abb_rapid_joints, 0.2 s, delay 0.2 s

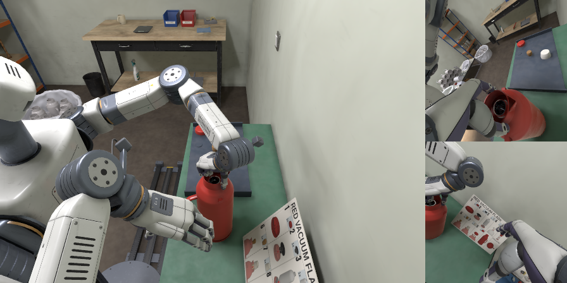R joints 112 53 -69 132 -91 103 -103, 405 -172 1253, 0 0 -100, 100 0 0, 96, tips 15 -12 123, 21 106 124, 4 106 125, -13 107 122, -28 104 102. L joints 108 13 -107 82 116 -116 -170, 495 97 1103, -1 -1 -100, 57 -82 0, 71, tips 16 -6 125, 23 -93 128, 6 -90 125, -10 -43 56, -22 -42 51. Torso joints 749. Base. Camera 469 -429 1716, 3 76 -65, 100 -5 -2
T_ROB_R: MoveAbsJ [111.9,53.1,-68.9,131.6,-90.9,102.6,-103.2], vmax, fine, tool0;
T_ROB_R: g_MoveTo 96.0;
T_ROB_R: Set_thumb [15.0,-12.0,123.1];
T_ROB_R: Set_index [21.1,105.6,124.2];
T_ROB_R: Set_middle [4.0,106.3,125.3];
T_ROB_R: Set_ring [-12.5,106.7,121.6];
T_ROB_R: Set_little [-28.1,104.4,102.2];
T_ROB_L: MoveAbsJ [107.8,13.0,-107.1,81.9,116.0,-116.5,-169.7], vmax, fine, tool0;
T_ROB_L: g_MoveTo 70.9;
T_ROB_L: Set_thumb [15.7,-5.6,124.8];
T_ROB_L: Set_index [22.7,-92.8,127.6];
T_ROB_L: Set_middle [6.2,-90.2,125.4];
T_ROB_L: Set_ring [-9.9,-42.7,55.6];
T_ROB_L: Set_little [-22.0,-41.5,50.6];
Set_torso [748.5];
Set_base [0.0,0.0,0.0];

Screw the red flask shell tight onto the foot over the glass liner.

T_ROB_R: MoveAbsJ [112.0,53.0,-68.8,131.5,-90.7,102.7,-103.3], vmax, fine, tool0;
T_ROB_L: MoveAbsJ [109.4,12.5,-109.0,81.9,117.5,-115.3,-170.4], vmax, fine, tool0;
T_ROB_L: g_MoveTo 73.5;
T_ROB_L: Set_thumb [15.6,-3.2,124.7];
T_ROB_L: Set_index [23.0,-95.3,127.6];
T_ROB_L: Set_middle [6.0,-92.5,125.5];
T_ROB_L: Set_ring [-10.1,-42.5,55.8];
T_ROB_L: Set_little [-21.7,-41.5,50.5];
Set_torso [747.2];
